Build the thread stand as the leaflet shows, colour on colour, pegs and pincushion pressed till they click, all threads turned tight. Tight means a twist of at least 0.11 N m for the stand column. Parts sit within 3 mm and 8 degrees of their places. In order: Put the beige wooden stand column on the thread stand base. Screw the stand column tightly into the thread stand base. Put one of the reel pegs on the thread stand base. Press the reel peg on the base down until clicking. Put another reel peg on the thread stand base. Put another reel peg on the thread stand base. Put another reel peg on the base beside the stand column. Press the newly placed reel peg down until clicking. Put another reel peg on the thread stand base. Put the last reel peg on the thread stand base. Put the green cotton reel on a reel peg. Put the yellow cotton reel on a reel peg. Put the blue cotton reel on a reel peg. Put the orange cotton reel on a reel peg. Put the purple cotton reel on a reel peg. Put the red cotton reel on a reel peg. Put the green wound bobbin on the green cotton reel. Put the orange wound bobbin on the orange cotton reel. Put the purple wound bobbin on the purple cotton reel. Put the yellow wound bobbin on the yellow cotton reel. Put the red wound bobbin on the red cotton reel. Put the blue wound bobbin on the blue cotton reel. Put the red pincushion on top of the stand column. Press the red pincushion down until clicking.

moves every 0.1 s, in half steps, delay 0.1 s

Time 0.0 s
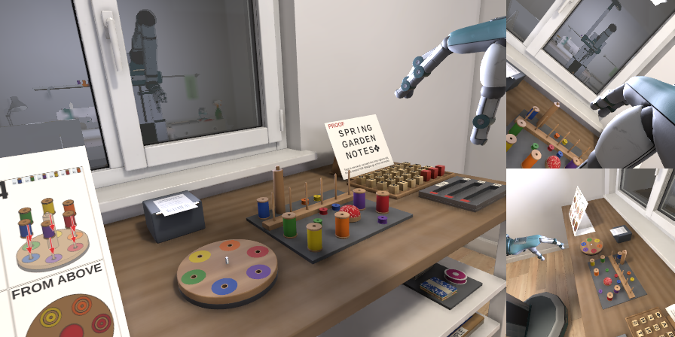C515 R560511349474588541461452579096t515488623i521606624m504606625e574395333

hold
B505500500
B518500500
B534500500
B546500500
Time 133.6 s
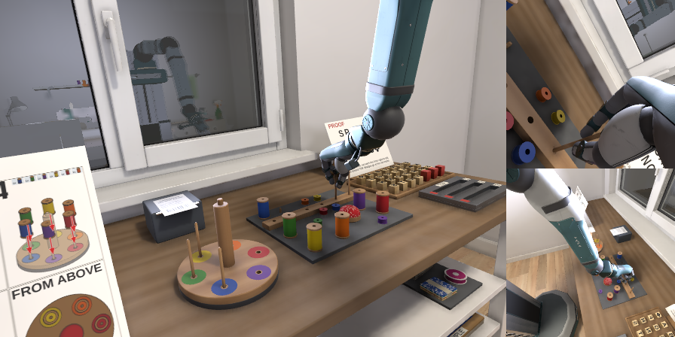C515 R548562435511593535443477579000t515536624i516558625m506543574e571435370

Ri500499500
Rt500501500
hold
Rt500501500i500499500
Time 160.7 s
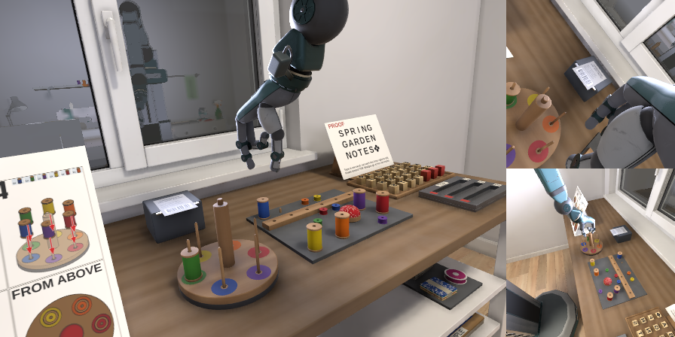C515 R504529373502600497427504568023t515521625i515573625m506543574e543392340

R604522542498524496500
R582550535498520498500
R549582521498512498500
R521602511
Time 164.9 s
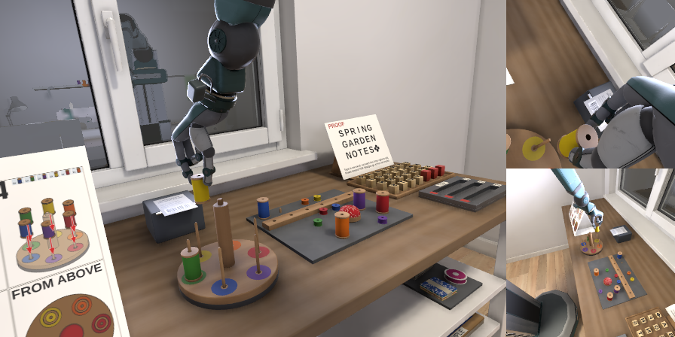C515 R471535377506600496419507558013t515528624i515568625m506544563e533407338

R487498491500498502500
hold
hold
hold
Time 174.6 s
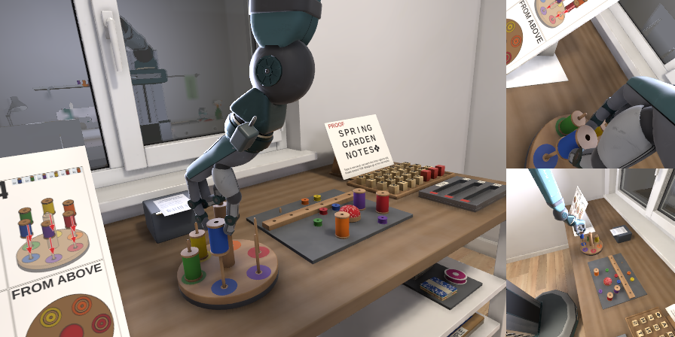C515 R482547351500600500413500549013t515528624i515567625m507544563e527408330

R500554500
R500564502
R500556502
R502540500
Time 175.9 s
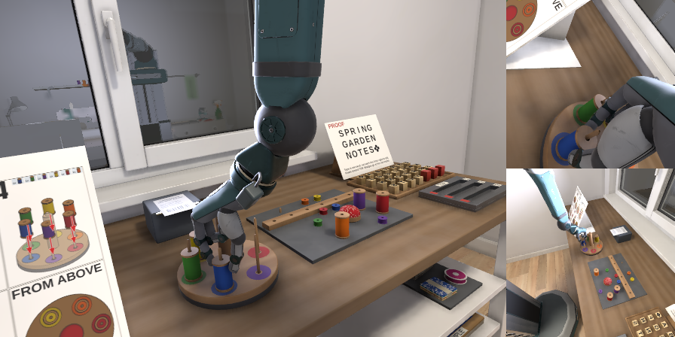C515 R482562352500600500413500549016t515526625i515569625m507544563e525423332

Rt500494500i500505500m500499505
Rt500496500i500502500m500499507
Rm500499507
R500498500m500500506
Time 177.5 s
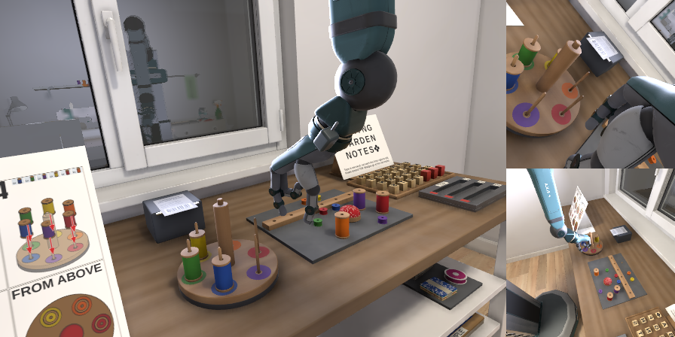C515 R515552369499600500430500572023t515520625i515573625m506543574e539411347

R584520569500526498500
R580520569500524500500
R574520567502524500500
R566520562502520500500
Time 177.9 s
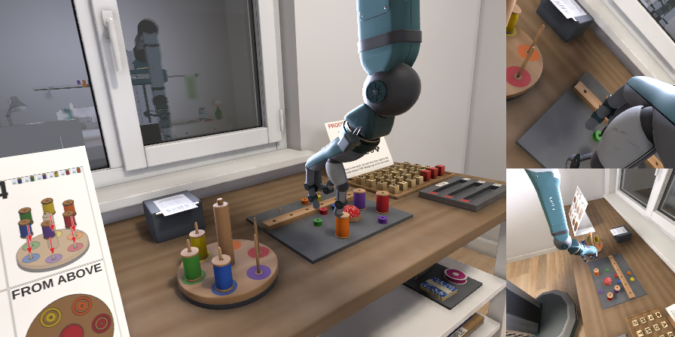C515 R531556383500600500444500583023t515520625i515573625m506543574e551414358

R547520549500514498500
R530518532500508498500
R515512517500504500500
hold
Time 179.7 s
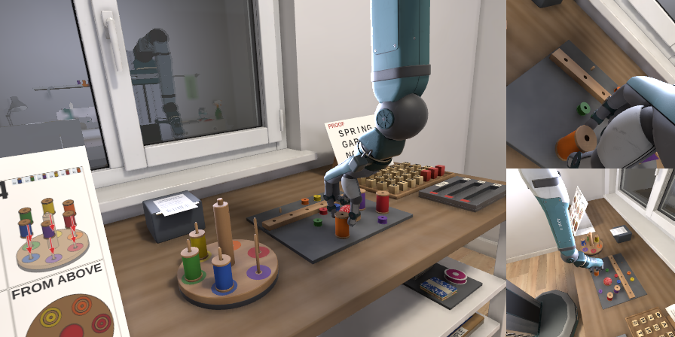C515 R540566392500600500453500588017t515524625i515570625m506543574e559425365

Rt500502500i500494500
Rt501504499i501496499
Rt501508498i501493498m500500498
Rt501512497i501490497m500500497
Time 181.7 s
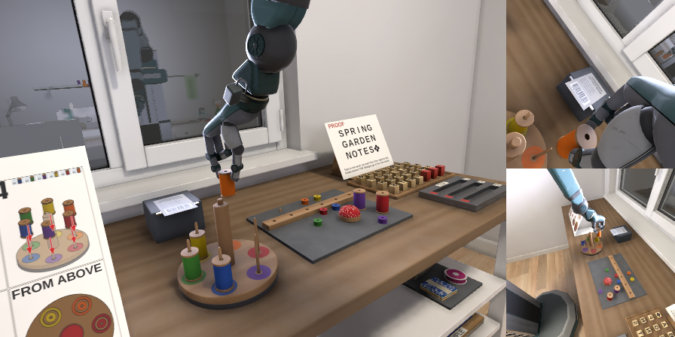C515 R483536384500600500424500565013t515527624i515567625m506544563e538404343

R496500498500500502500
hold
R500500500
R500510500
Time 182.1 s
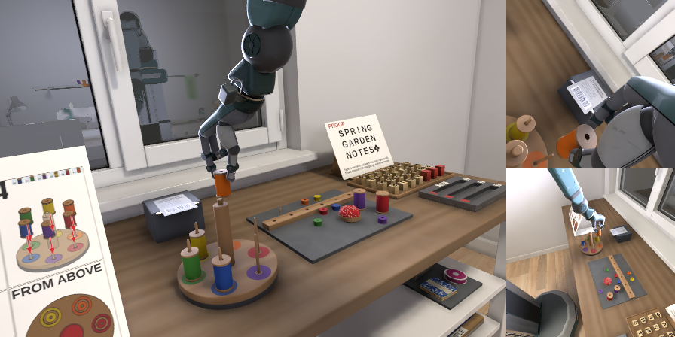C515 R482536384500600500424500565013t515527624i515567625m506544563e537405342

R502526500
R502538500
R502540502
R500534502
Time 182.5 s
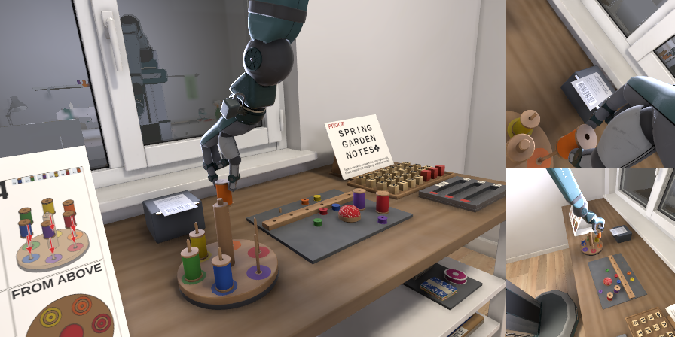C515 R482542384500600500424500565013t515527624i515567625m506544563e536409343

R502528500
R502526500
R500532500
R500546500
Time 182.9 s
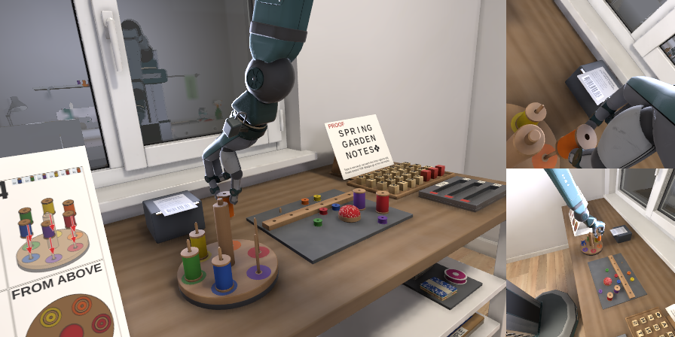C515 R482548384500600500424500565013t515527624i515567625m506544563e535415344

R500560500
R502562500500500500500
R502550500
R500530500
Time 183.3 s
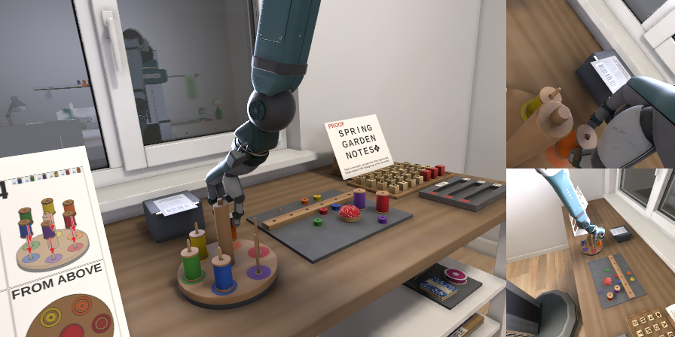C515 R482560384500600500424500565013t515527624i515567625m506544563e534425345

hold
R500502500
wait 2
Rt500506499i500495499
R500498500t500501500i500499500
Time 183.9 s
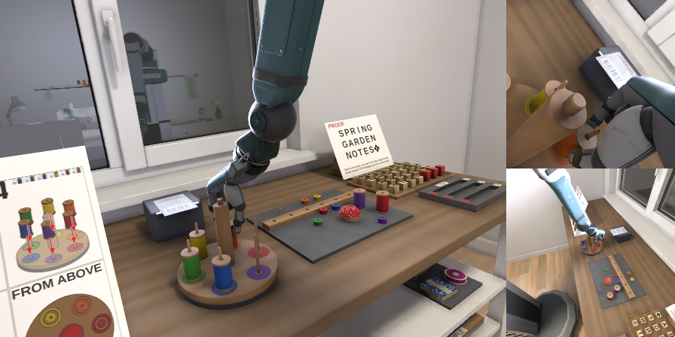C515 R482562384500600500424500565013t515527624i515567625m506544563e534429345

Rt500498500i500502500
Rt500496500i500504500
Rt500495500i500504500
Rm500500501
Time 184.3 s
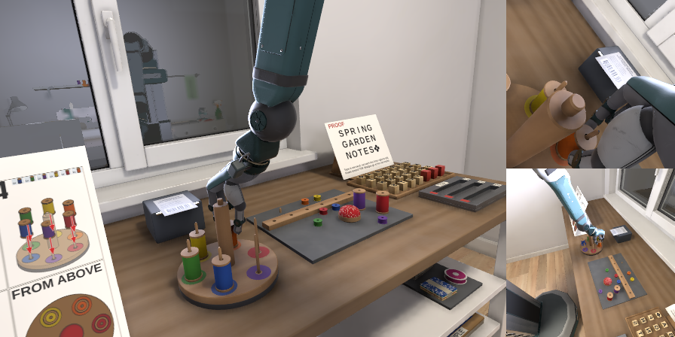C515 R482562384500600500424500565017t515525624i515569625m506544563e534429345

Rm500499505
Rm500498507
Rm500499507
Rm500501506
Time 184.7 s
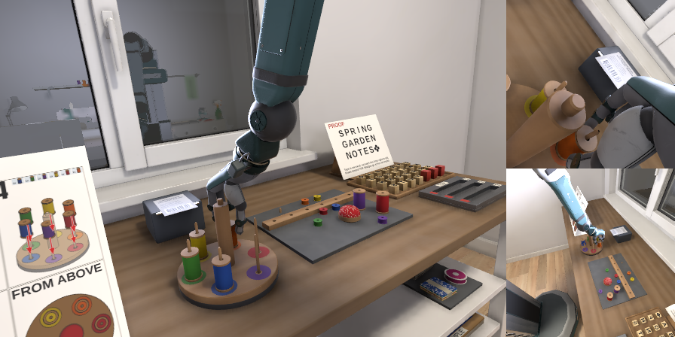C515 R482562384500600500424500565021t515521625i515572626m506543567e534429345

R507498508500502500500m500500502
R521494521500506500500m500500502
R542492535500510500500m500500502
R565494546500514500500
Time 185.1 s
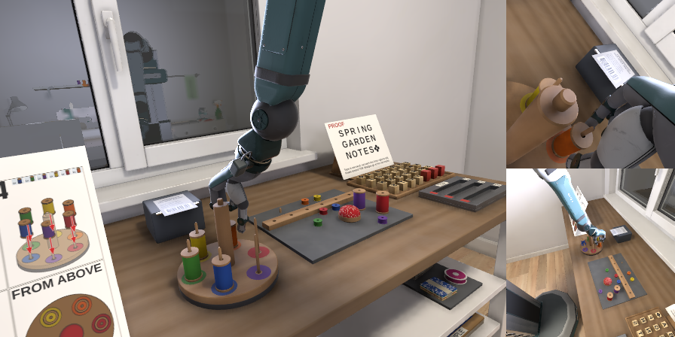C515 R484562386500600500425500566021t515521625i515572626m506543572e535429346

R585496551500518500500
R595496554500520500500m500501501
R599496554500522500500
R601496552500522500500
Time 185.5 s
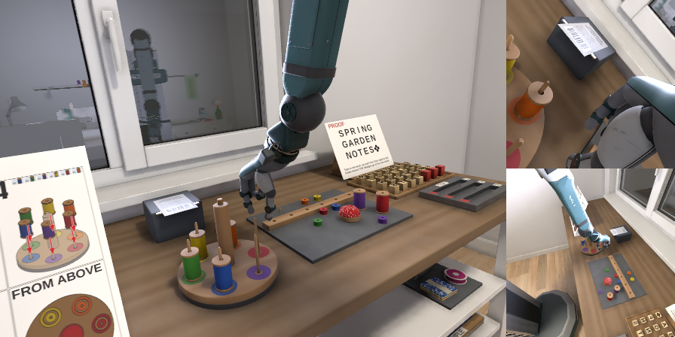C515 R500561396500600500434500575022t515521625i515573626m506543574e543426353

R603498550500522500500
R603498550500522500500
R603498548500522498500
R605496549500522498500
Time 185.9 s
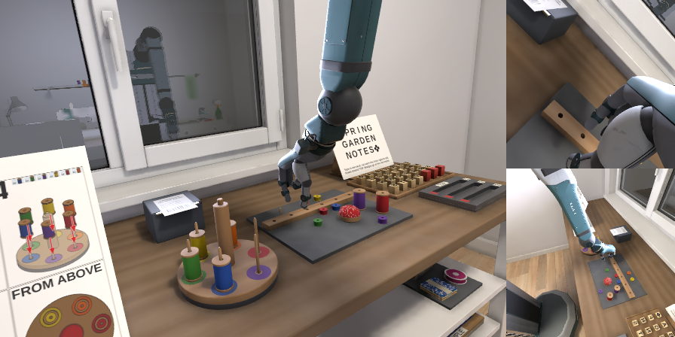C515 R520560406499600500447500585022t515521625i515573626m506544574e553423361

R605498549500522500500
R605498549500524500500
R603498546500522500500
R597500544500520498500
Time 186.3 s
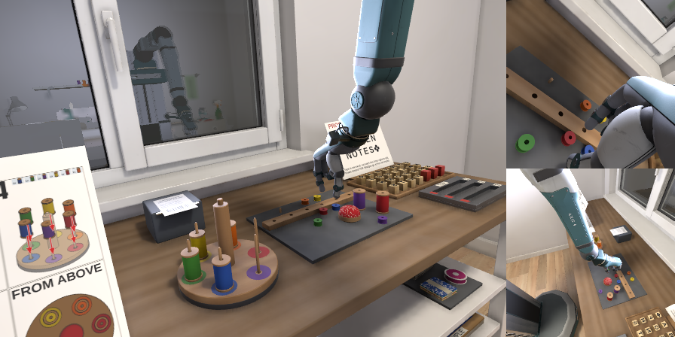C515 R542560416499600500462500592022t515521625i515573626m506544574e566422368

R582502537500518500500
R560502528500514500500
R537502516
R518502507
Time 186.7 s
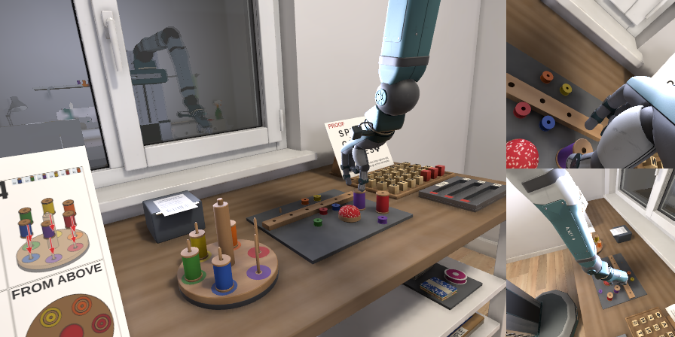C515 R558560424499600500474500597022t515521625i515573626m506544574e576423372

hold
R504500500500500500500
hold
hold
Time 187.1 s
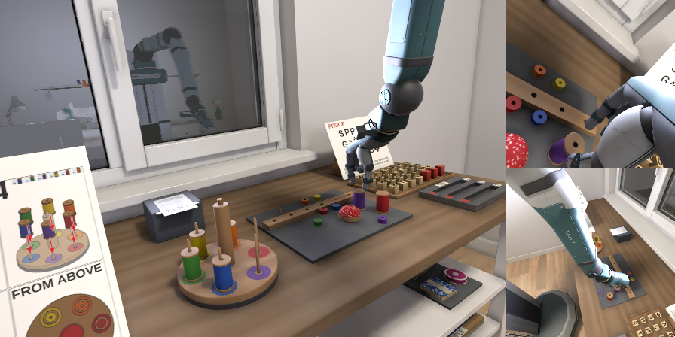C515 R560560424500600500475500597022t515521625i515573626m506544574e578423372

R500512500
R500526500
R500530500
R500526500
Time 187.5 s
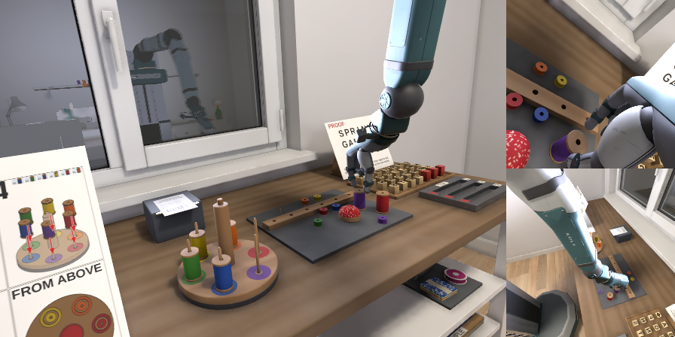C515 R560562424500600500475500597022t515521625i515573626m506544574e578426372

hold
hold
R500500500
hold
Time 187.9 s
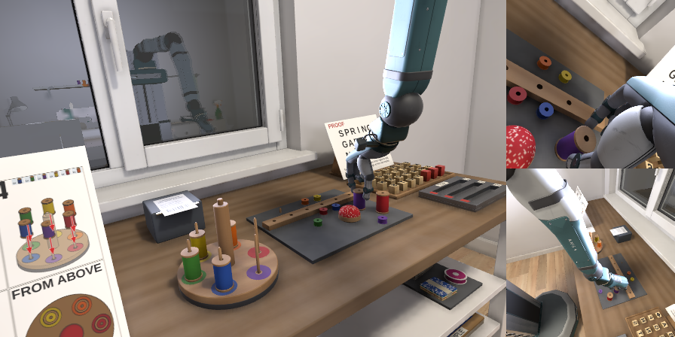C515 R560566424500600500475500597022t515521625i515573626m506544574e578429372

Rt500506500i500494500
hold
Ri500494500
Ri500494500
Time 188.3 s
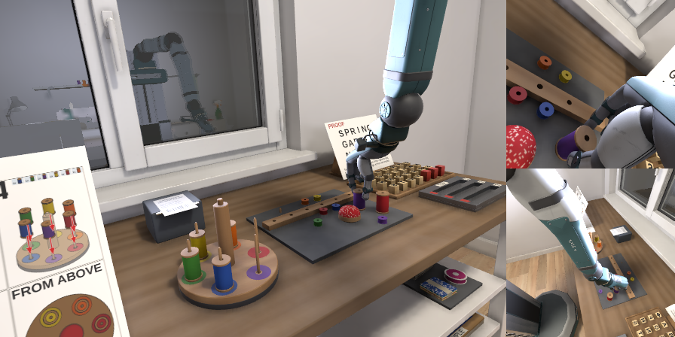C515 R560566424500600500475500597016t515525625i515569626m506544574e578429372

Rt500503499i500496499m500500499
Rt501508498i501493498m500500497
R498496500t501512497i501490497
R492482498m500500497
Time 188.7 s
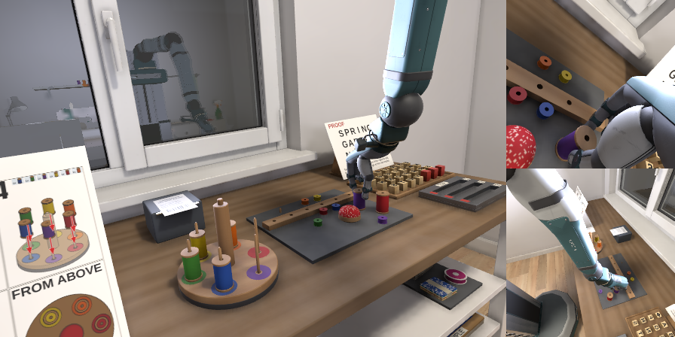C515 R560566424500600500475500597014t515526624i515566625m506544573e578429372

R484464495500496500500i501489497m500500497
R461452482500490500500m500500497
R438448466500486500500m500500497
R423452451500482500500
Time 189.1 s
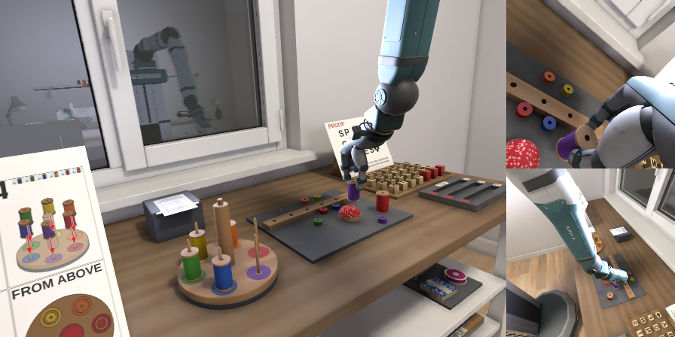C515 R555558422500600500470500596013t515526624i515566625m506544569e575423371

R415458441500480500500t501511497m500500497
R416466433500480500500
R418468427498478500500m500500497
R421468423498478500500
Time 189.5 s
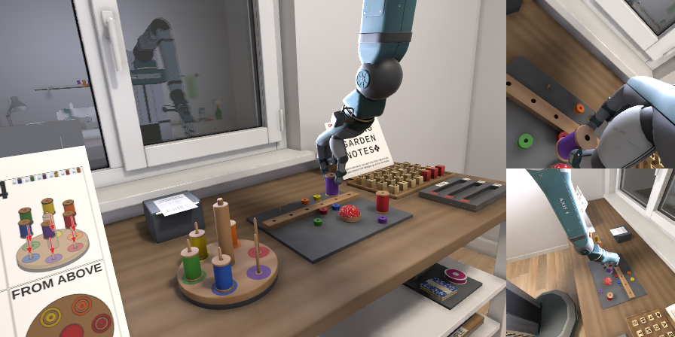C515 R538550409500600501457499590013t515527624i515566625m506544566e565413366

R423470421500478500500t501511498m500501498
R423472419500478500500
R425474417498478500500
R427474415498476500500
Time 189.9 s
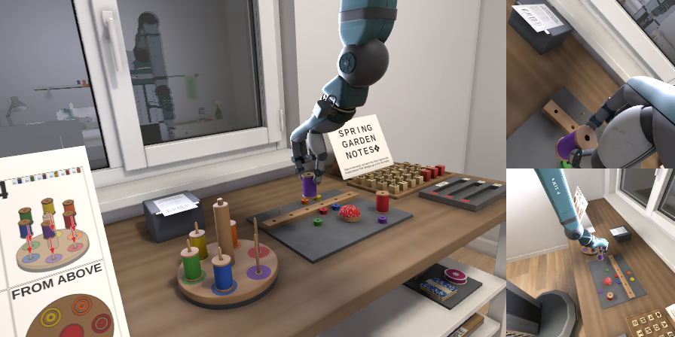C515 R523543393500600500443500582014t515527624i515566625m506545563e554405358

R427474413500476500500
R427474413500476502500
R429478412500476500500
R431482416498476500500
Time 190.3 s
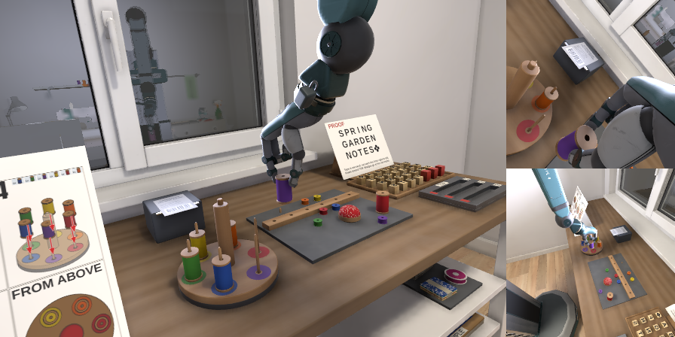C515 R508538376500600501429499571014t515527624i515566625m506545563e544400347

R437484422498478500500
R450490439500484500500
R467498458500488500500
R481500477
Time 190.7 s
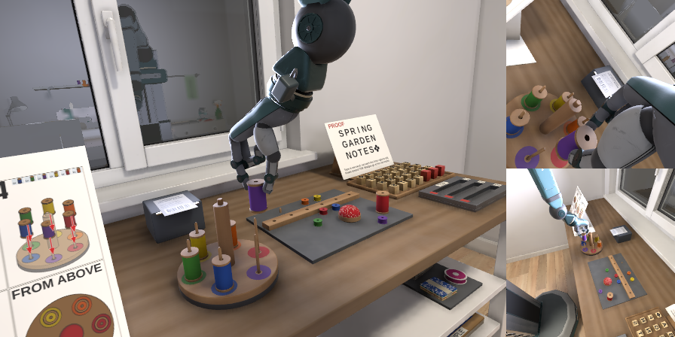C515 R497535362500600500420500560014t515527624i515566625m506545563e537396337

hold
hold
hold
R500518498
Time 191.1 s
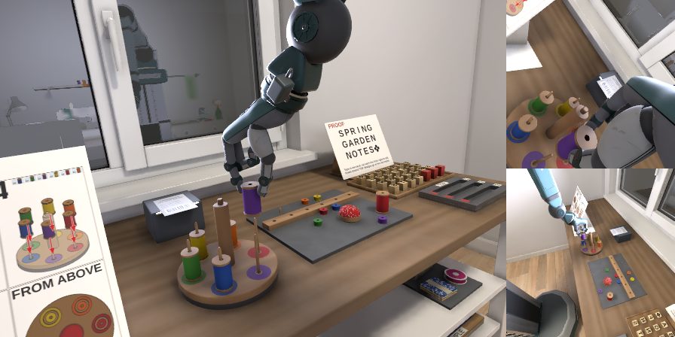C515 R496535360500600500419500558014t515527624i515566625m506545563e536397335

R500536498500500500500
R500542500
R500540500
R502532500
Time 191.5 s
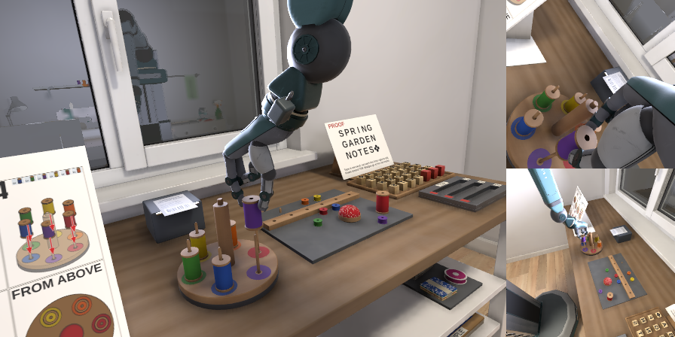C515 R495542360500600500419500558014t515527624i515566625m506545563e534402337

R502526500
R500528500
R500538500
R500554500t500511497m500500499
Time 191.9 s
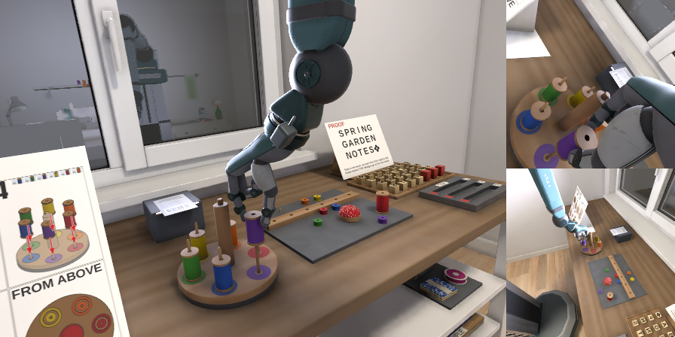C515 R496549360500600500419500558014t515527624i515566625m506545563e532408338

R502564500
R502556500
R500540500
R500520500
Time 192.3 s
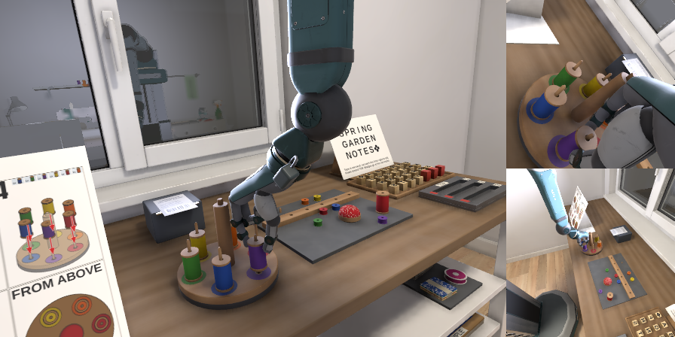C515 R496561360500600500419500558014t514527624i515566625m506545563e530419339

hold
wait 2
Rt500505499i501495499
Rt501500500i500499500
Rt500498500i500502500
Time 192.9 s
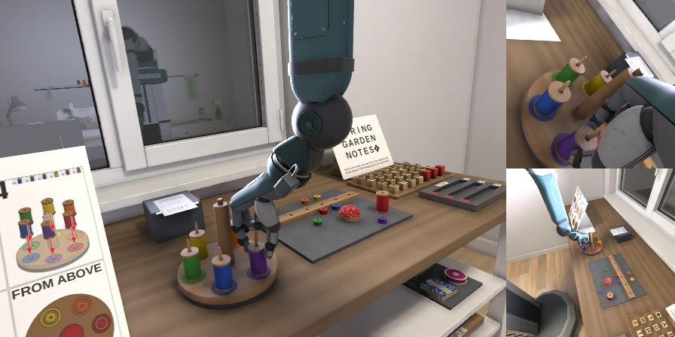C515 R496562360500600500419500558014t514526624i515566625m506545563e530422339

Rt500496500i500504500
Rt500495500i500506500m500499503
Rm500499507
Rt501498500m500499508
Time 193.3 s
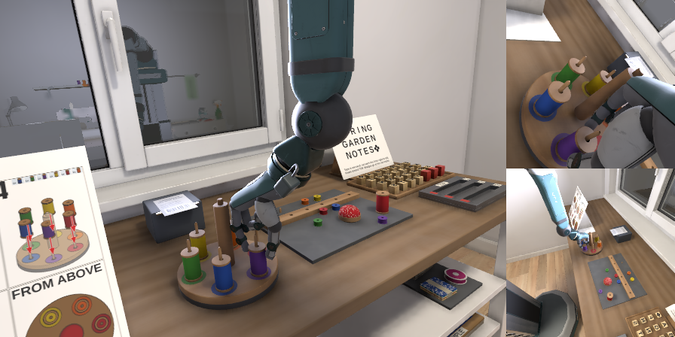C515 R496562360500600500419500558021t514522624i515572626m506544564e530422339

Rm500500506
R502488500m500500505
R504470502m500500502
R519458515500506500500m500500502
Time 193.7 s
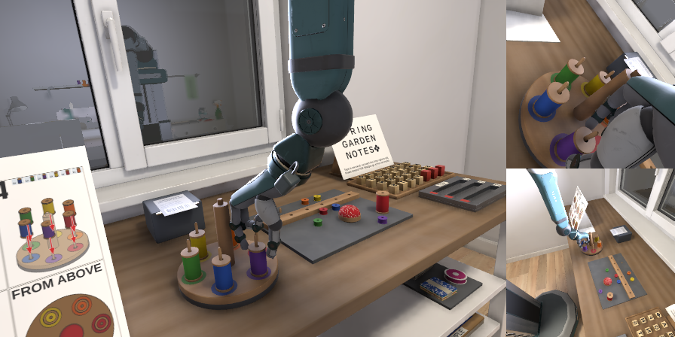C515 R496561360500600500419500558023t515521624i515574626m507543573e530421339

R548460535500514500500
R571472554500520500500i500499500
R582488563500524500500
R588498568500526500500
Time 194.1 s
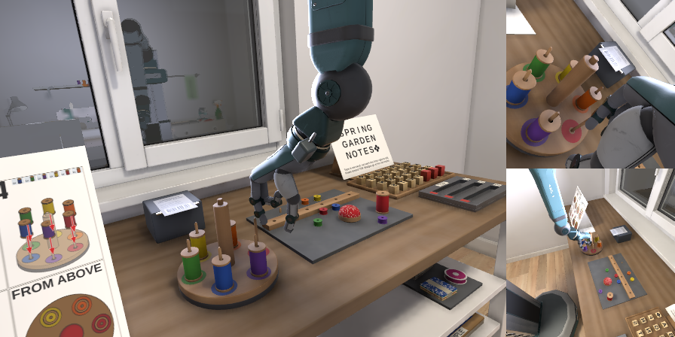C515 R506554368500600500426500567023t515520624i515573626m507543574e536414344

R592504570500528500500
R594506572500528500500
R594508570500526498500
R592510570500526498500
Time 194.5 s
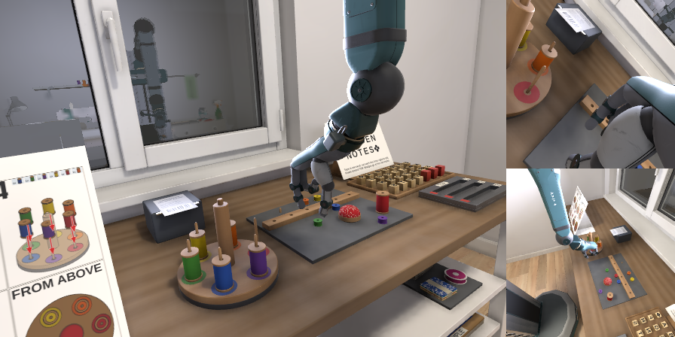C515 R525554382499600500440500580023t515520624i515573626m507543574e547414355

R594510570500526500500
R594510570502526500500
R594510568502526500500
R594510568500526500500
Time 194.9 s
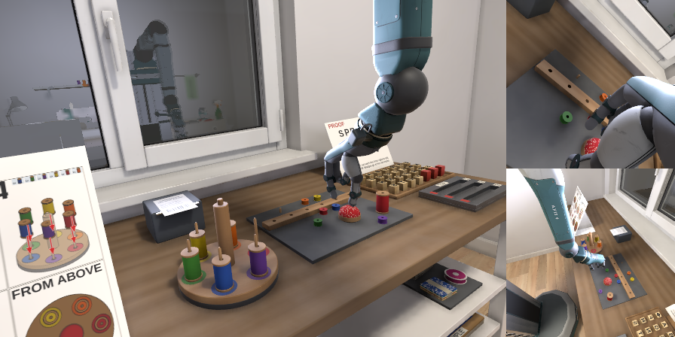C515 R543557396500600500457500590023t515520624i515573626m507543574e561416364

R594510570500526498500
R592510568500524498500
R588510564500522498500
R573508553502518500500
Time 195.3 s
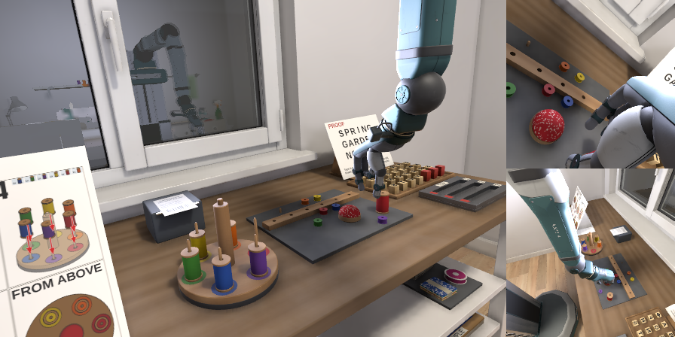C515 R562559410500600500474500596023t515520624i515573626m507543574e575418371

R554506537502512500500
R533504522500506500500
R517502509
R506500504500500500500
